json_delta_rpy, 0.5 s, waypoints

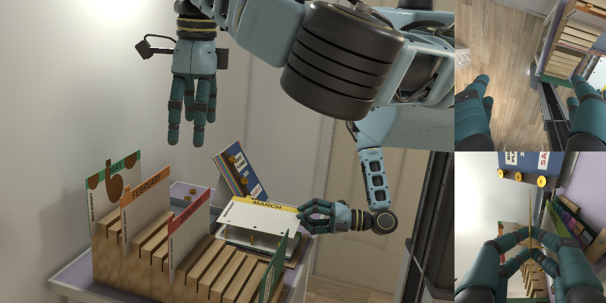R 181 -256 86, 100 -5 -3, -4 -11 -99, 0, tips 19 -6 130, 19 5 130, -19 6 130, -19 -5 131. L 415 218 461, 0 0 -100, 0 -100 0, 112, tips 19 66 131, 19 -66 131, -19 -66 131, -19 66 131. Base. Camera 301 895 663, 8 -94 -33, -99 -11 6

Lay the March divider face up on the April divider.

{"right": {"position": {"x": 4.6, "y": 17.3, "z": -11.0}, "rotation": {"roll": 0.1, "pitch": 0.1, "yaw": -0.7}, "thumb": {"thumb_x": 0.0, "thumb_y": 19.5, "thumb_z": -11.4}, "index": {"index_x": 0.0, "index_y": -31.4, "index_z": -23.2}, "middle": {"middle_x": 0.0, "middle_y": -32.5, "middle_z": -23.3}, "ring": {"ring_x": 0.0, "ring_y": 32.7, "ring_z": -24.1}}, "left": {"position": {"x": 0.0, "y": 0.2, "z": 0.0}, "rotation": {"roll": 0.0, "pitch": -0.1, "yaw": 0.0}}, "base": {"forward": -0.1, "left": 0.0, "turn_left": 0.0}}
